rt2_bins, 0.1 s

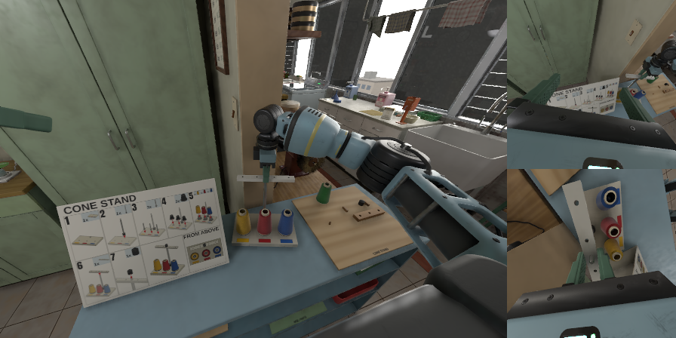R 570 -210 240, 1 0 -100, -95 32 0, 22. L 437 233 531, 78 -34 -53, -43 -90 -5, 110. Base. Head -17 34. Camera 122 -26 602, 79 -24 -56, -29 -96 0

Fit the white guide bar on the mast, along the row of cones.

0 128 128 128 128 128 128 167 128 128 128 128 128 128 0 128 128 128 128 128
